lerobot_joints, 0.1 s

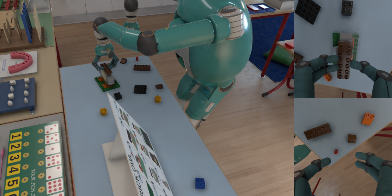R joints 78 81 -73 140 80 -78 114, 319 -236 101, 1 -1 -100, 81 -59 1, 56, tips 0 -37 135, 12 36 136, -12 36 136. L joints 97 19 -74 69 -96 85 79, 500 -62 89, -2 -1 -100, 99 17 -3, 25, tips 0 24 130, 12 -18 131, -12 -18 131. Torso joints 452. Base. Camera 664 995 804, -26 -71 -65, -95 32 3
{"right_j1.pos": 78.0, "right_j2.pos": 81.3, "right_j3.pos": -73.2, "right_j4.pos": 139.6, "right_j5.pos": 79.5, "right_j6.pos": -77.7, "right_j7.pos": 113.9, "right_grip.pos": 44, "right_thumb_x.pos": 0.0, "right_thumb_y.pos": -37.0, "right_thumb_z.pos": 135.2, "right_index_x.pos": 11.5, "right_index_y.pos": 35.9, "right_index_z.pos": 136.1, "right_middle_x.pos": -11.5, "right_middle_y.pos": 36.0, "right_middle_z.pos": 136.0, "left_j1.pos": 96.6, "left_j2.pos": 19.2, "left_j3.pos": -74.5, "left_j4.pos": 68.8, "left_j5.pos": -96.3, "left_j6.pos": 85.4, "left_j7.pos": 78.8, "left_grip.pos": 20, "left_thumb_x.pos": 0.0, "left_thumb_y.pos": 24.1, "left_thumb_z.pos": 129.8, "left_index_x.pos": 11.5, "left_index_y.pos": -17.9, "left_index_z.pos": 131.3, "left_middle_x.pos": -11.5, "left_middle_y.pos": -17.9, "left_middle_z.pos": 131.2, "t1.pos": 451.8, "forward.pos": 0.0, "left.pos": 0.0, "turn_left.pos": 0.0}

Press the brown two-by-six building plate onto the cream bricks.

{"right_j1.pos": 78.0, "right_j2.pos": 81.3, "right_j3.pos": -73.3, "right_j4.pos": 139.6, "right_j5.pos": 79.5, "right_j6.pos": -77.6, "right_j7.pos": 113.9, "right_grip.pos": 45, "right_thumb_x.pos": 0.0, "right_thumb_y.pos": -36.9, "right_thumb_z.pos": 134.8, "right_index_x.pos": 11.5, "right_index_y.pos": 36.2, "right_index_z.pos": 136.1, "right_middle_x.pos": -11.5, "right_middle_y.pos": 36.3, "right_middle_z.pos": 136.1, "left_j1.pos": 96.2, "left_j2.pos": 19.0, "left_j3.pos": -74.8, "left_j4.pos": 68.5, "left_j5.pos": -96.7, "left_j6.pos": 84.9, "left_j7.pos": 78.7, "left_grip.pos": 8, "left_thumb_x.pos": 0.0, "left_thumb_y.pos": 19.0, "left_thumb_z.pos": 127.6, "left_index_x.pos": 11.5, "left_index_y.pos": -13.1, "left_index_z.pos": 129.1, "left_middle_x.pos": -11.5, "left_middle_y.pos": -14.8, "left_middle_z.pos": 129.9, "t1.pos": 451.8, "forward.pos": 0.0, "left.pos": 0.1, "turn_left.pos": 0.0}
